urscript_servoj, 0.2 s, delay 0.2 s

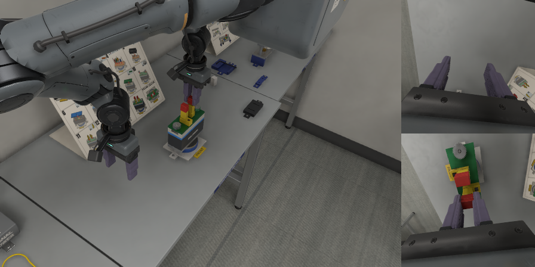R joints 76 6 -119 114 -67 -25 -73, 243 -22 198, 0 0 -100, 100 -2 0, 21. L joints 71 67 -123 124 -49 -32 48, 243 312 173, 0 0 -100, 100 0 0, 65. Torso joints 647. Base. Camera -190 706 858, 34 -64 -69, -84 -54 8
servoj([1.3256, 0.1133, -2.0855, 1.9909, -1.1614, -0.4371, -1.2698]) # right
rq_move(197) # right
servoj([1.2379, 1.1623, -2.1397, 2.1688, -0.8514, -0.5665, 0.8320]) # left
rq_move(79) # left
set_torso([0.647])
set_base([0.000, 0.000, 0.0000])

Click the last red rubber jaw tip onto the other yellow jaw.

servoj([1.3079, 0.1108, -2.0988, 1.9663, -1.1423, -0.4486, -1.2921]) # right
rq_move(221) # right
servoj([1.2382, 1.1638, -2.1400, 2.1696, -0.8517, -0.5665, 0.8312]) # left
